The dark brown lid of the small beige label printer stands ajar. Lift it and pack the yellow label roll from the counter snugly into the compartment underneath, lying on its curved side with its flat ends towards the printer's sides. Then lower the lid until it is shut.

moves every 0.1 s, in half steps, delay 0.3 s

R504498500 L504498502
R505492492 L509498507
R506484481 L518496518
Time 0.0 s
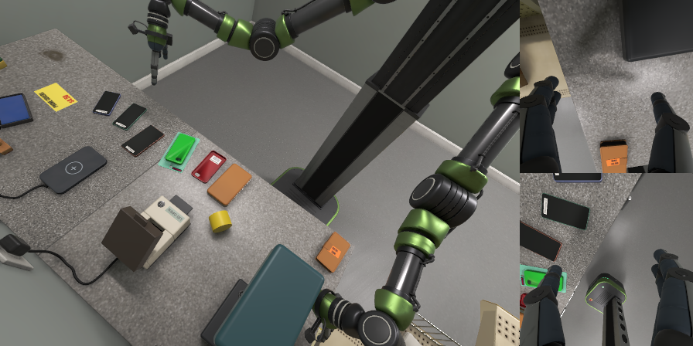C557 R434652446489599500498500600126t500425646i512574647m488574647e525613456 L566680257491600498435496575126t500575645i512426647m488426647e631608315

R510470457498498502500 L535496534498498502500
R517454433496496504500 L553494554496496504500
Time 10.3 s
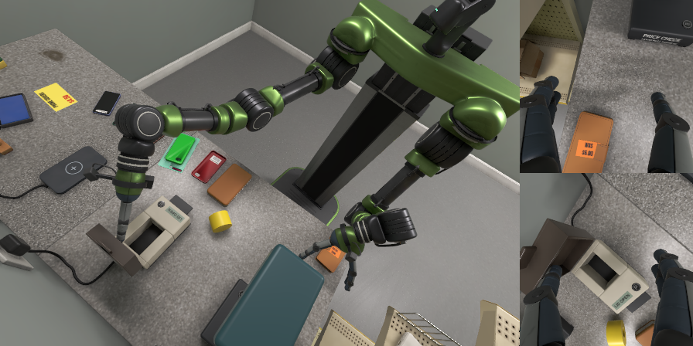C557 R442654311474594477481518597126t500425646i512574647m488574647e518632392 L582673284473580447414504551126t500575645i512426647m488426647e642701338

R569496551502498500500t500510499i500490499m500490499
R600502546506494501500t500511500i500489500m500489500
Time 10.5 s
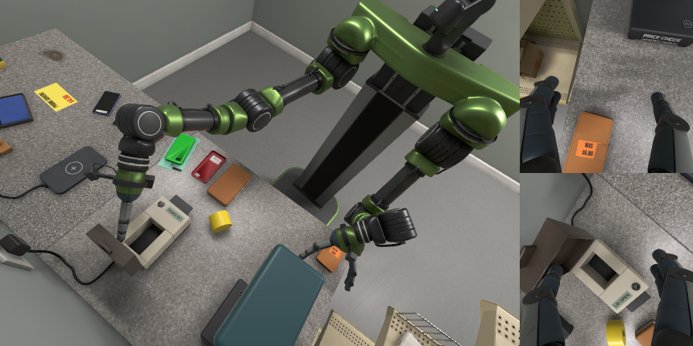C557 R443654312474594477481518597118t500432646i512567647m488567647e519635392 L582673284473580447414504551126t500575645i512426647m488426647e642701338

R621510534510490501500t500511500i500489500m500489500
R637518520512488501500t500511500i500489500m500489500
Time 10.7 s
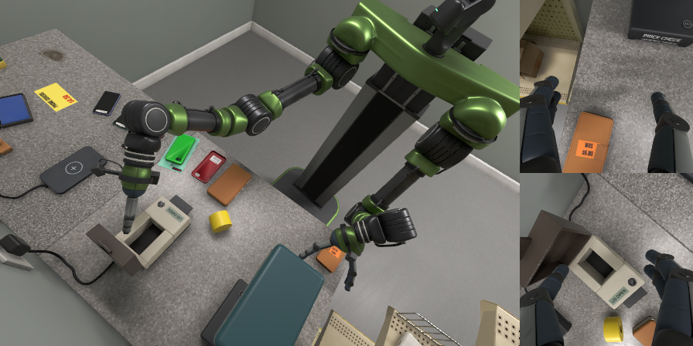C557 R448654316474594477481518596105t500438646i512561647m488561647e520644393 L582673284473580447414504551126t500575645i512426647m488426647e642701338

R640524510514486501500t500506500i500496500m500496500
R642528504514486501500t500502500i500498500m500498500
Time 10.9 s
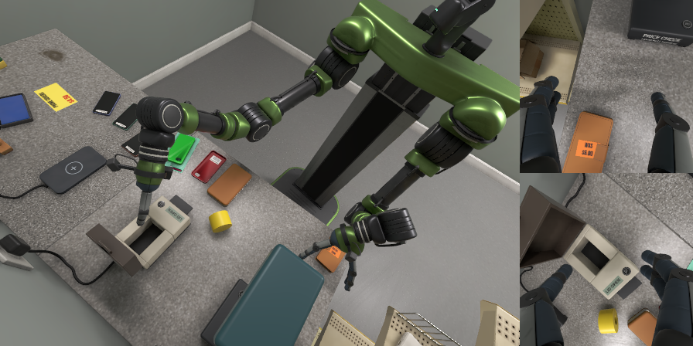C557 R456654319474594478479517596091t500445646i512554647m488554647e523652394 L582673284473580447414504551126t500575645i512426647m488426647e642701338

R642528502514486501500t500504500i500496500m500496500
R642528502514486499500t500514499i500489499m500489499
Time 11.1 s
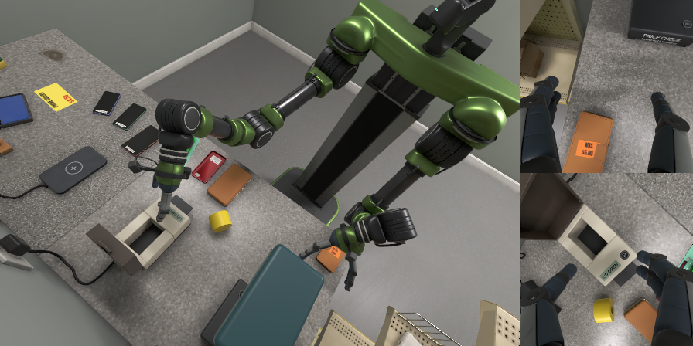C557 R470656320474595481474512596081t500451646i512549647m488549647e528660393 L582673284473580447414504550126t500575645i512426647m488426647e642701338

R640528502514486499500t500503500i500498500m500498500
R633526501514486499500t500498500
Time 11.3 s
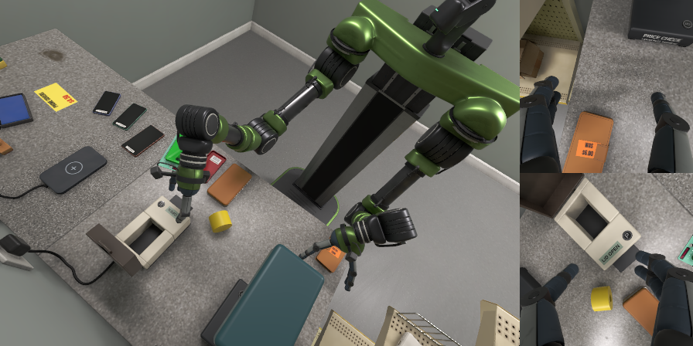C557 R478658320474595483472510595080t500451646i512548647m488548647e533665391 L582673284473580447414504551126t500575645i512426647m488426647e642701338

R619524500512488499500
R590518501508490501500
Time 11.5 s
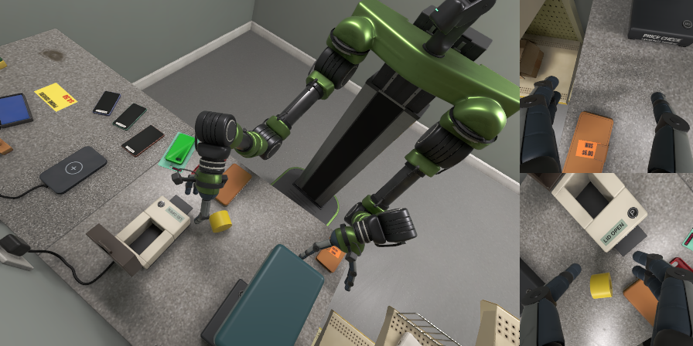C557 R489661320474595485468506595066t500459645i512542646m488542646e538670390 L582673284473580447414504551126t500575645i512426647m488426647e642701338

R564512500506492499500
R538506502
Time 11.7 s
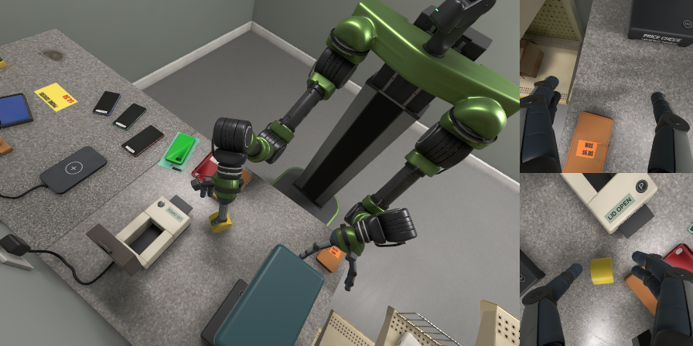C557 R501663320475596488464502593075t500453646i512546647m488546647e543673389 L582673284473580447414504551126t500575645i512426647m488426647e642701338

hold
hold
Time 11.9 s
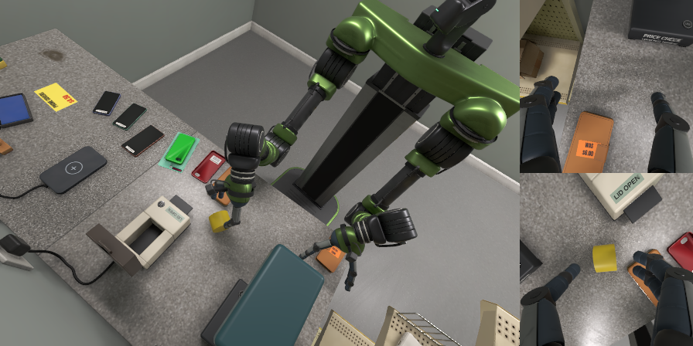C557 R505664320475596489462501593076t500453646i512546647m488546647e546676388 L582673284473580447414504551126t500575645i512426647m488426647e642701338

hold
hold
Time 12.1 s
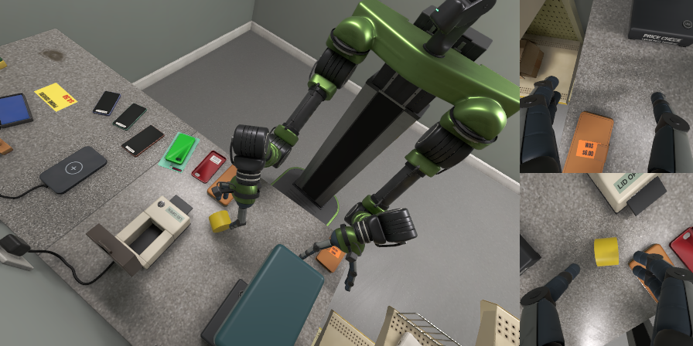C557 R507664320475596489462501592076t500453646i512546647m488546647e547676388 L582673284473580447414504551126t500575645i512426647m488426647e642701338

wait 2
R500498502
hold
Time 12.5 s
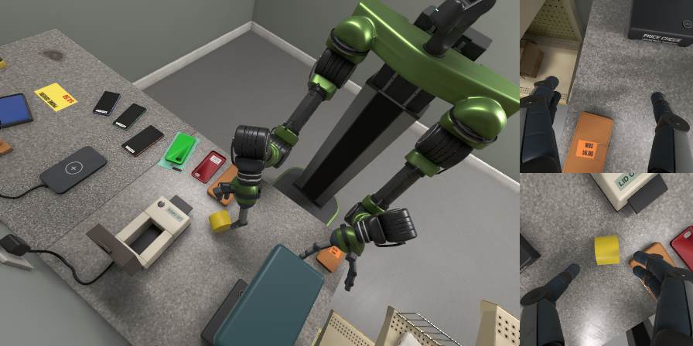C557 R507664320476596489461501592076t500453646i512546647m488546647e547676388 L582673284473580447414504551126t500575645i512426647m488426647e642701338

hold
R496514502500500502500t500505500i500495500m500495500
R494530501500500504500
R488550499
R486560499500500504500
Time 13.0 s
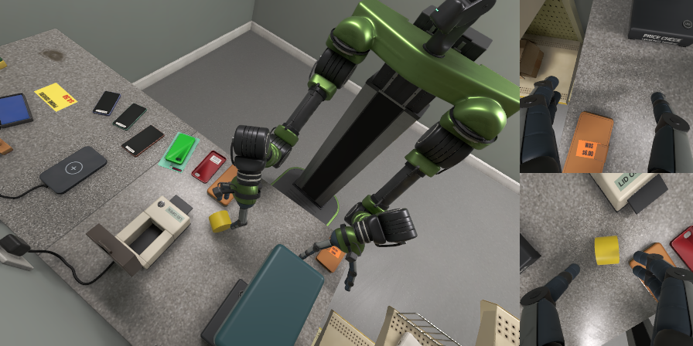C557 R507665320475596489461501592075t500453646i512545647m488545647e547676388 L582673284473580447414504551126t500575645i512426647m488426647e642701338

R486558499t500510499i500493499m500493499
R488548497t500503500i500498500m500498500
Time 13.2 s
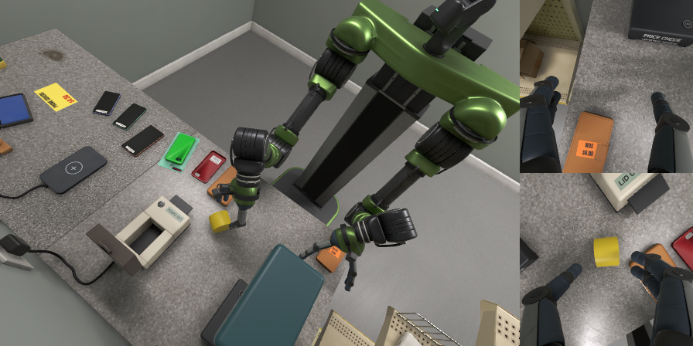C557 R506668320474596489461500592068t500457646i512542647m488542647e548678389 L582673284473580447414504551126t500575645i512426647m488426647e642701338

R492530499t500509499i500493499m500493499
R496516500t500496500i500502500m500502500
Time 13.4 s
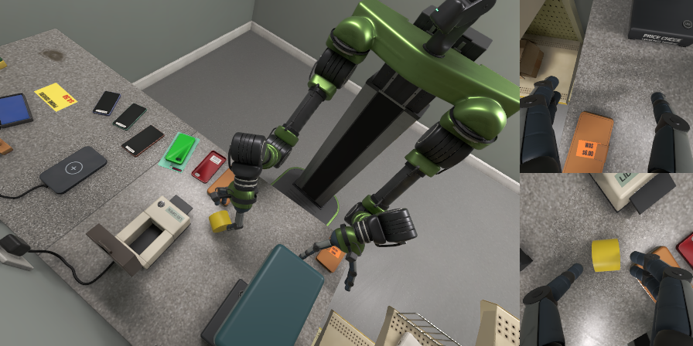C557 R505673320474596489461500592064t500459646i512540647m488540647e549681391 L582673284473580447414504551126t500575645i512426647m488426647e642701338

hold
hold
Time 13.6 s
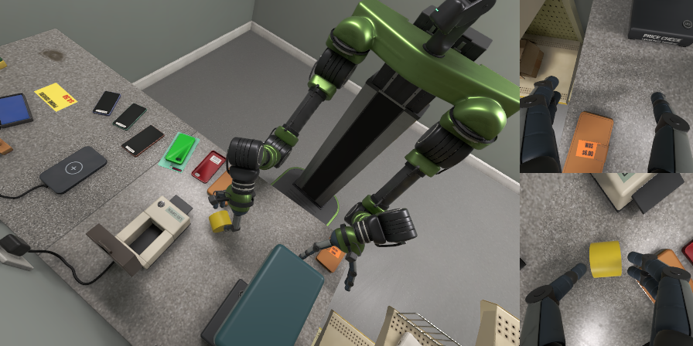C557 R504676319473596489461500592058t500463645i512538646m488538646e550682392 L582673284473580447414504551126t500575645i512426647m488426647e642701338

hold
hold
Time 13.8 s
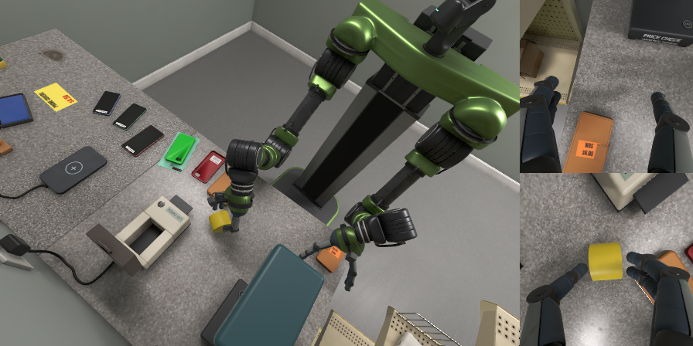C557 R504677319473596489461500592059t500461645i512538646m488538646e550682393 L582673284473580447414504551126t500575645i512426647m488426647e642701338

R502500502t500505500i500495500m500495500
R502502502
Rt500505500
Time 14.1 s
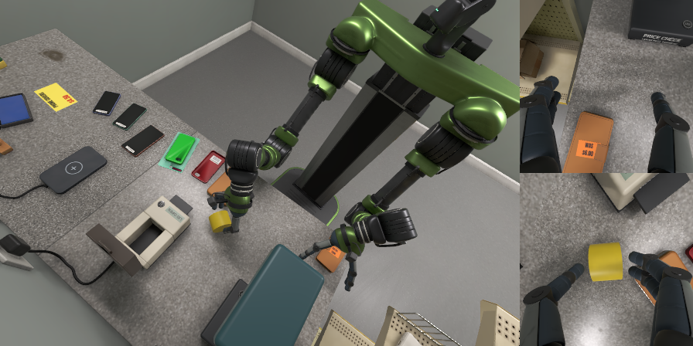C557 R504677319473596489461500592063t500459645i512539646m488539646e550682393 L582673284473580447414504551126t500575645i512426647m488426647e642701338

Rt500505500i500495500m500495500
Rt500505500i500495500m500495500
Rt500505500i500495500m500495500
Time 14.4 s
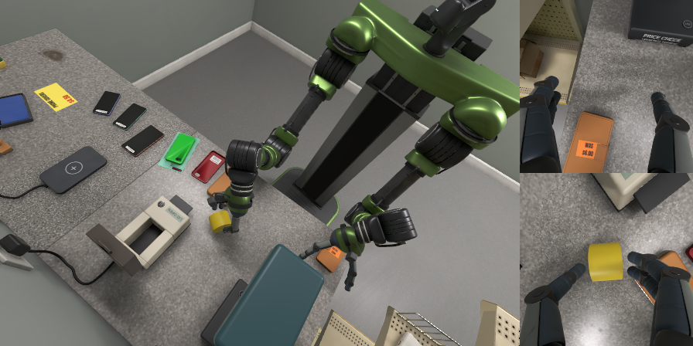C557 R504678319473596489461500592056t500463645i512536646m488536646e550682393 L582673284473580447414504551126t500575645i512426647m488426647e642701338

Rt500505500i500495500m500495500
Rt500505500i500495500m500495500
